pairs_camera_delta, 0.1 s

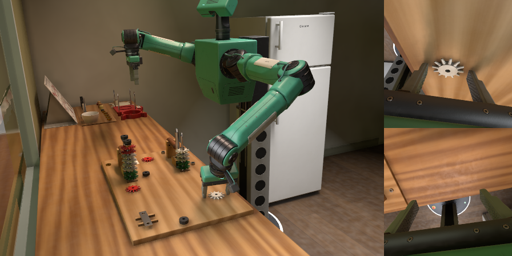R -285 -236 1710, 4 95 30, -32 -27 91, 110. L 80 214 1145, -5 71 70, -98 10 -17, 70. Base. Camera 580, -4 -95 -30

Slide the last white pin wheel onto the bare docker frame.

R: position x=+0 y=+0 z=+0 rotation rx=+0.1 ry=+0.0 rz=+0.0 | L: position x=+0 y=+0 z=+0 grip=-40 | base forward=+0 left=+0 turn_left=+0.0
